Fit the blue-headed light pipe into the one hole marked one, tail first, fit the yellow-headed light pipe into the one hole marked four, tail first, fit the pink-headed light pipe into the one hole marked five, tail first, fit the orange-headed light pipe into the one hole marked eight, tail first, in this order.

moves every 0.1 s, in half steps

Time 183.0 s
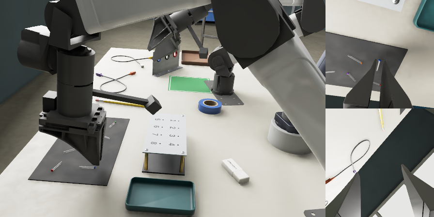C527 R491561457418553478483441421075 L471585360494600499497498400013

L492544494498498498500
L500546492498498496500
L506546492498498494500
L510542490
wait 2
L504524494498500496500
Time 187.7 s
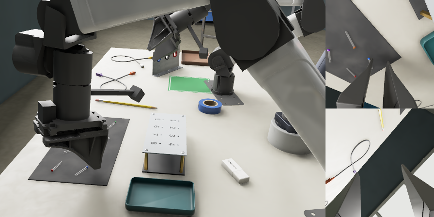C527 R491561457418553478483441421075 L471584357497599485556489418024

L525506454465666465500
L511498454463670461500
L497490456461672457500
L483486460459672453500
L471482467457672449500
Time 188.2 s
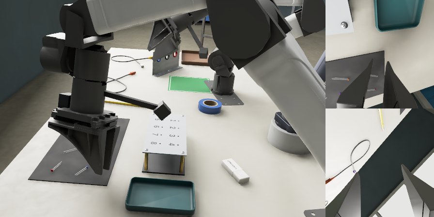C527 R491561457418553478483441421075 L476583352493595470459470414024

L462480477455670445500
L454476487451666443500
L450476501451660443500
L448480515451650443500
L451484527453634449500
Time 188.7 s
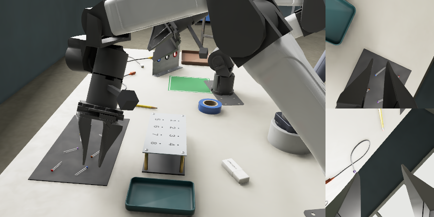C527 R491561457418553478483441421075 L470579352485589458403478489024

L455492535457616457500
L463504535465594465500
L473516529471570473500
L482532518478550480500
L490546508482532486500
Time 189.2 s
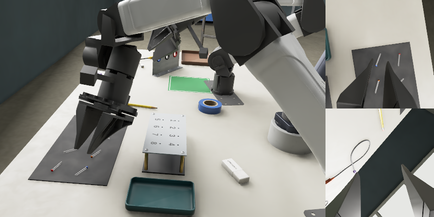C527 R491561457418553478483441421075 L465577358477585453409498542024

L498556500486520488500
L502554496488512490500
L502546496490508492500
hold
hold
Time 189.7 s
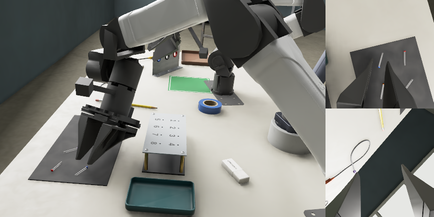C527 R491561457418553478483441421075 L466583358478584451412505548024

hold
hold
L496508506500504504490
L494502512506502510500
L498524512504502506500
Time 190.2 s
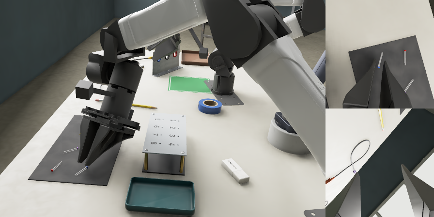C527 R491561457418553478483441421075 L466585358477584452412504548014

L502542508500502502500
L502544506498502500500
L504544502496502498500
L506540500496502496500
hold
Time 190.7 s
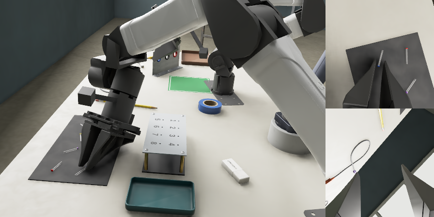C527 R491561457418553478483441421075 L465587359475584452413502549014

hold
L508534498498500494486
hold
hold
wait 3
L506502512512490504500
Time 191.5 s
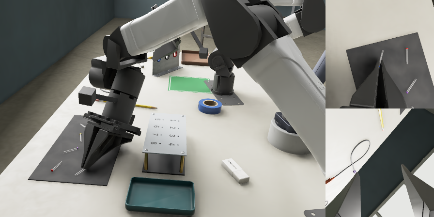C527 R491561457418553478483441421075 L465587358475584451413502549003

L508474526528478513500
L519460548554460525500
L533452571581442532500
L554438595605428538500
L576430611621418536500
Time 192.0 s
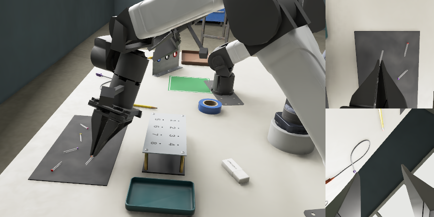C527 R491561457418553478483441421075 L470582364473592472405479524003

L596430622631414525500
L611430632636414513500
L621428636638418499500
L627422632636426489500
L628420618626440482500
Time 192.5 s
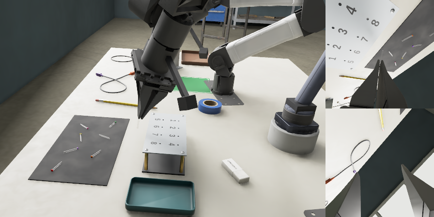C527 R491561457418553478483441421075 L492570381467591526410478463003

L624420598614454478500
L603436574590468480500
L579460552568480485500
L551492537544488487500
L530520525
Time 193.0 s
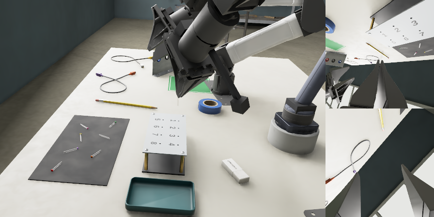C527 R491561457418553478483441421075 L509562389469576557417507445003

L518532516514496492500
L512530510508498494500
L508518510
L504510510
hold
